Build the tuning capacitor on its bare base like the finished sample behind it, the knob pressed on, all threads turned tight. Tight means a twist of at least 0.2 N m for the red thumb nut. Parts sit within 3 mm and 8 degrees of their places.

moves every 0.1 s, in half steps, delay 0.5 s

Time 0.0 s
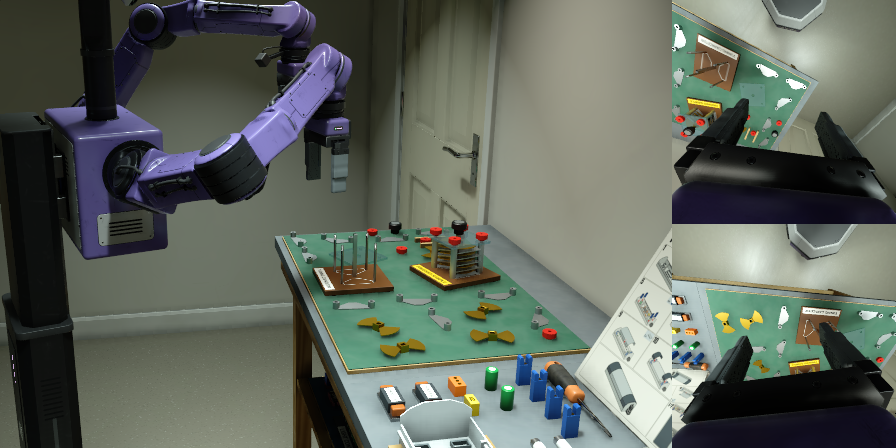C518 R497603631500600500454500589094e460578562 L479588720500600500454500589094e397538737

hold
B500500497
B500500489
B500500476
R499500497 B500500463
L501500496 B500500452
R499500494 B500500443
L501500496 B500500434
B500500427
B500500422
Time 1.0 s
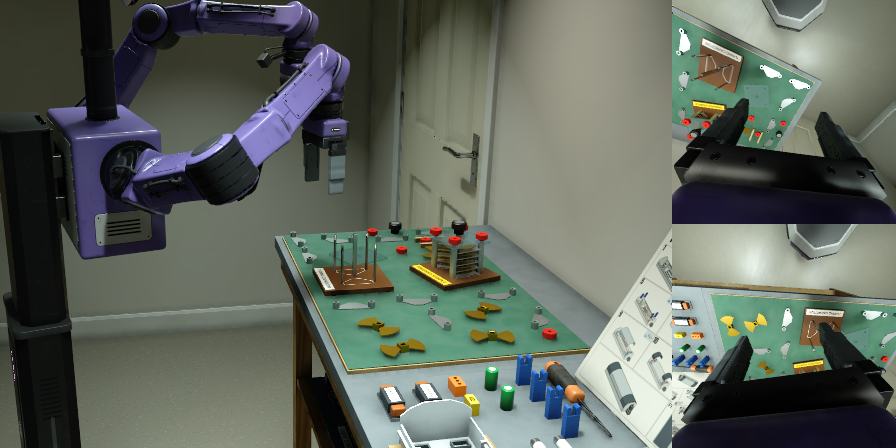C518 R495603624500600500459500591094e454578557 L482588714500600500459500591094e401538736

R498500499 B500500419
L498498499 B500500417
B500500417
B500500419
B500500422
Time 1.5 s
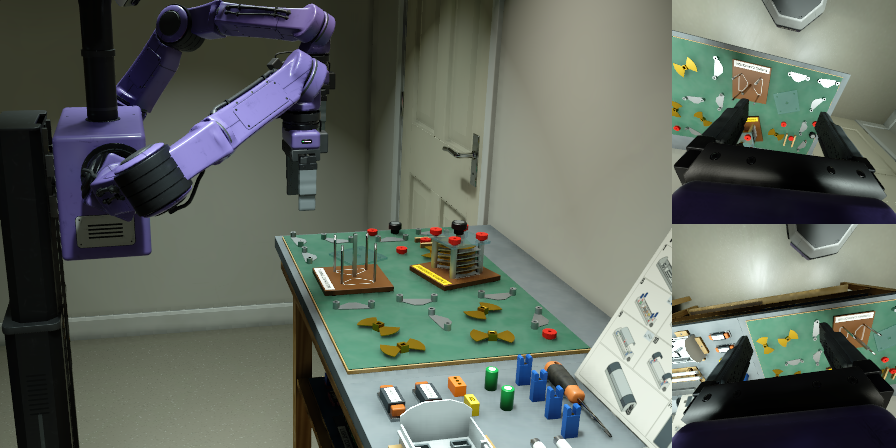C518 R483603595500600500481500598094e427579540 L491588686500600500481500598094e418538726

B500500428
B500500436
L501500503 B500500445
B500500455
B500500466
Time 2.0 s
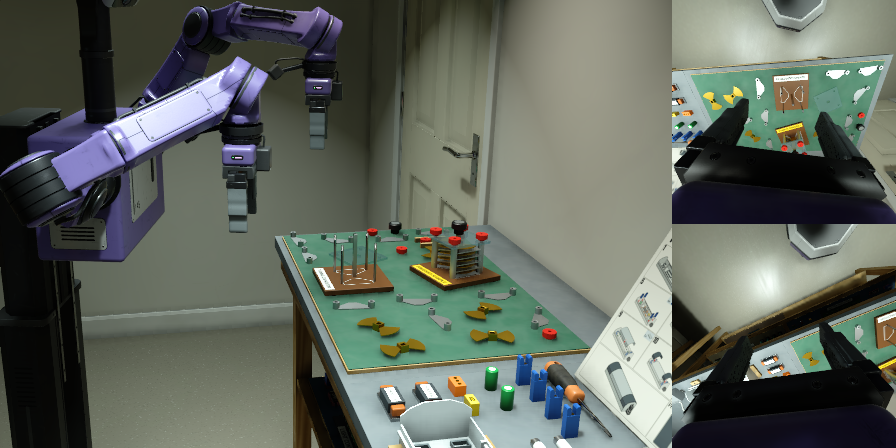C518 R459603566500600500510500599094e390579529 L493588650500600500510500599094e434538710

R503498502 B500500478
L502500504 B500500490
R505500503 B506500498
R502500504 B518500501
B533500501
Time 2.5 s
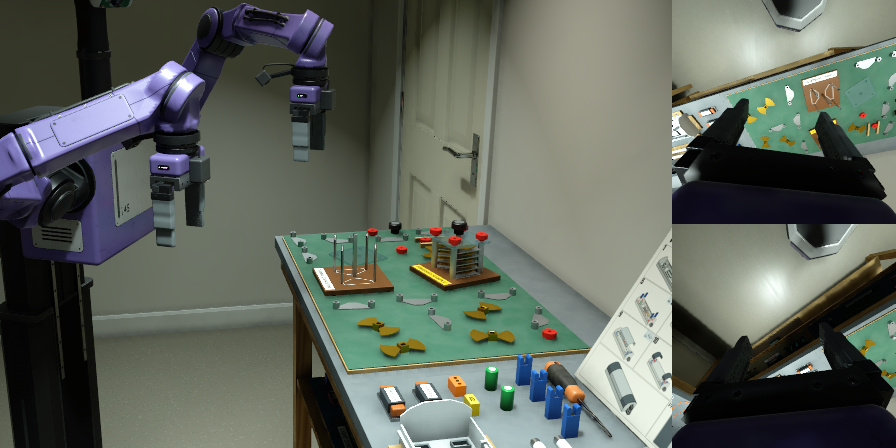C518 R439603551500600500529500596094e365579528 L489588628500600500529500596094e442538698

L511506498 B546500501
B556500501
B563500500
B566500500
B565500500
